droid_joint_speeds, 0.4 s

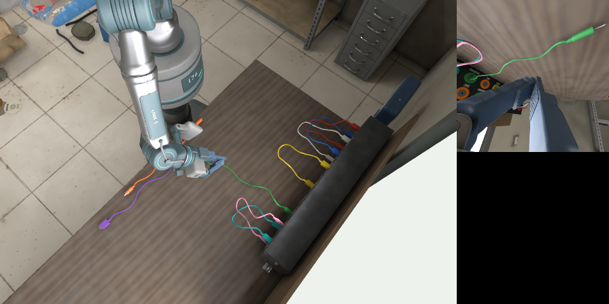R joints 53 44 110 -121 -53 36, 460 -291 88, 49 49 -72, -68 73 4, 0. Torso joints 258. Base. Camera 657 -610 1067, -18 34 -92, 87 50 1

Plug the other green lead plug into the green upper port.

[0.03, -0.05, 0.60, 1.67, 0.58, -0.76, 1.00, 0.000, 0.000, 0.000, 0.000]
